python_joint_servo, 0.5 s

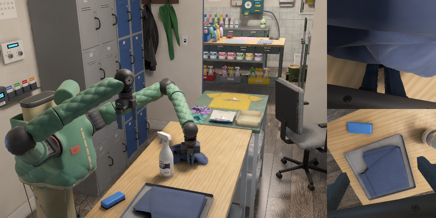R joints 132 43 -93 102 -54 108 -116, 629 -174 1253, 0 0 -100, 0 100 0, 110. L joints 119 44 -122 104 107 -75 -18, 776 232 865, 1 0 -100, 94 34 1, 11. Torso joints 461. Base. Camera 1472 -1411 1861, -44 83 -35, 89 46 -3
right.servo_j([2.309, 0.746, -1.627, 1.775, -0.940, 1.878, -2.027])
right.gripper.move(0.110)
left.servo_j([2.078, 0.764, -2.121, 1.817, 1.871, -1.311, -0.307])
left.gripper.move(0.011)
torso.move(0.461)
base.move(0.000, 0.000, 0.000)

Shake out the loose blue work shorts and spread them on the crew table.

left.servo_j([2.074, 0.763, -2.120, 1.816, 1.871, -1.312, -0.307])
left.gripper.move(0.006)
